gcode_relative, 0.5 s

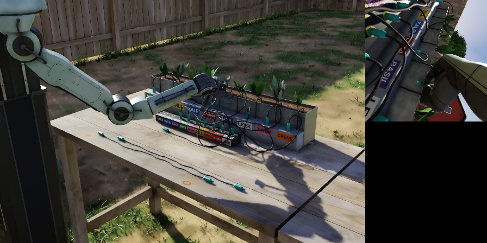R 362 780 160, 36 82 -44, -91 41 1, 0, tips 20 41 130, 24 65 133, 8 55 75, -13 53 67. Base. Camera 1410 -623 760, -64 66 -38, 73 69 -3

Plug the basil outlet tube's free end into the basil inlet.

G91 G1 X0.6 Y3.2 Z-40.1 A5.8 B0.9 C0.0 S0.0
M100 (thumb) 0.4 1.7 -0.9
M100 (index) 0.5 -0.8 -0.9
M100 (middle) 0.0 -1.0 0.9
M100 (ring) 0.0 -1.0 0.9
